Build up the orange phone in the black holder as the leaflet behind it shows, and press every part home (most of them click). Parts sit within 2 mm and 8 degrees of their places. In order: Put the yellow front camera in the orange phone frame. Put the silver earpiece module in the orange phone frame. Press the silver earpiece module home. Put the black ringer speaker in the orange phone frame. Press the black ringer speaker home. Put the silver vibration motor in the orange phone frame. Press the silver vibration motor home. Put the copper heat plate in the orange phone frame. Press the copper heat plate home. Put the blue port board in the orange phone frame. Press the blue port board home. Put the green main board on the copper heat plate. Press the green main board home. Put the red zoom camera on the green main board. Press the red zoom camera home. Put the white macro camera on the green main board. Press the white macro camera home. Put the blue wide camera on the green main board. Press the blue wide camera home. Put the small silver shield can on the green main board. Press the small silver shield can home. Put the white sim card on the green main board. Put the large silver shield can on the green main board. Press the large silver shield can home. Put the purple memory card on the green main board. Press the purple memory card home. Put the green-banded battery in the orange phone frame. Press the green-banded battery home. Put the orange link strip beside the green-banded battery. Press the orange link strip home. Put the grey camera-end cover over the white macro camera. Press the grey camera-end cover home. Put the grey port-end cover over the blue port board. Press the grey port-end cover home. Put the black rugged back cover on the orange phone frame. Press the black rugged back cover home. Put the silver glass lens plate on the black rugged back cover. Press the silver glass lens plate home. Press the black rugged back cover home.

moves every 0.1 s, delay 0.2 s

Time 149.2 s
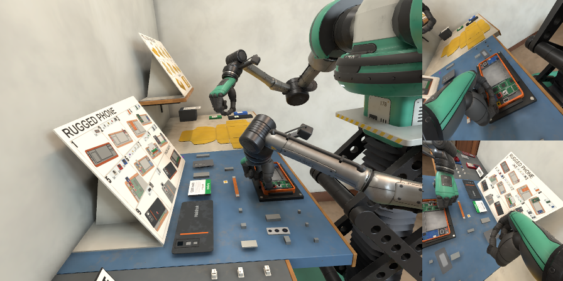C519 R514547448510599489427500432000t517539606i519551607m507544568r490541560l479541555e592538502 L533583388515599501500501400000t518461605i519450606m506456571r490460563l479461557e588553315

Lm500500498r500499498l500499498
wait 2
R491504502500503500500t500501499i500500499m500500501r500500501l500500501 L500495498499498500500
R481509505500506500500t500495501i499506500m500500502r500500502l500500502 L498482494499495500500
R471515508500510500500t500490500i498512500m500501503r500498503l500500503 L493471486500490500500m500500499
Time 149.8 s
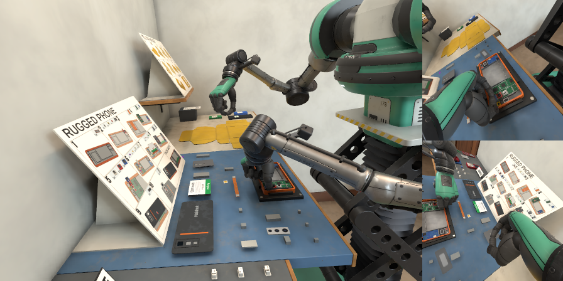C519 R513547448510599489427500432000t517539606i519551608m507544568r490541560l479541555e591538502 L533583388515599501501500400000t518461604i519449606m506456569r491459561l479460555e588553315

R465518510500512500500t500489502i498513501m500500502r500498504l500500502 L488469477501485500500
R458523511500514500500m500500502r500499503l500500502 L485470469500482500500
R453525513501516500500t500497500m499500502 L482471465500480500500
R450527513501517501500m500499503r500501501l500499501 L481472464500480499500
